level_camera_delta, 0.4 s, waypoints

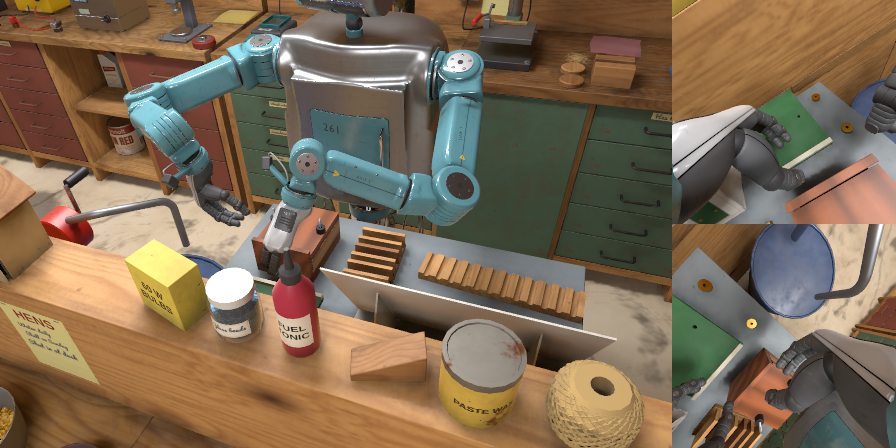R -244 670 843, 78 60 -17, -49 76 43, 34, tips 15 22 124, 24 72 125, 7 71 125. L -159 717 761, -13 95 29, 36 -23 91, 46, tips 15 -16 124, 24 -77 125, 6 -77 125. Base. Camera 835, -4 64 77, 100 6 0

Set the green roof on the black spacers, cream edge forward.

R495535460495498513501t500500500i500499500m500500500 L510507455510450496501t500500500i500500500m500500500 B500500500
